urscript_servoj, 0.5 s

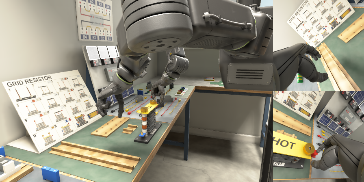R joints 116 14 -137 137 56 -78 153, 385 -100 132, 2 0 -100, 90 -43 2, 14, tips 13 20 104, 13 57 104, 6 36 62, -9 34 56, -18 32 50. L joints 104 66 -119 133 44 -63 81, 452 222 163, 0 0 -100, -100 1 0, 46, tips 13 -10 104, 20 -68 105, 6 -69 105, -8 -34 55, -18 -32 50. Torso joints 746. Base. Camera 133 766 378, 38 -90 -22, -92 -38 -2
servoj([2.0192, 0.2484, -2.3828, 2.3844, 0.9699, -1.3546, 2.6786]) # right
rq_move(210) # right
set_thumb([0.013, 0.020, 0.104]) # right
set_index([0.013, 0.057, 0.104]) # right
set_middle([0.006, 0.036, 0.062]) # right
set_ring([-0.009, 0.034, 0.056]) # right
set_little([-0.018, 0.032, 0.050]) # right
servoj([1.8065, 1.1455, -2.0818, 2.3205, 0.7689, -1.1044, 1.4132]) # left
rq_move(109) # left
set_thumb([0.013, -0.010, 0.104]) # left
set_index([0.020, -0.068, 0.105]) # left
set_middle([0.006, -0.069, 0.105]) # left
set_ring([-0.008, -0.034, 0.055]) # left
set_little([-0.018, -0.032, 0.050]) # left
set_torso([0.746])
set_base([0.000, 0.000, 0.0000])

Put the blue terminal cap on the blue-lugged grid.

servoj([2.0172, 0.2542, -2.3766, 2.3819, 0.9768, -1.3546, 2.6670]) # right
rq_move(207) # right
set_index([0.013, 0.059, 0.105]) # right
set_middle([0.006, 0.037, 0.062]) # right
servoj([1.8092, 1.1433, -2.0800, 2.3170, 0.7760, -1.1043, 1.4095]) # left
set_torso([0.744])
set_base([0.000, 0.000, 0.0004])
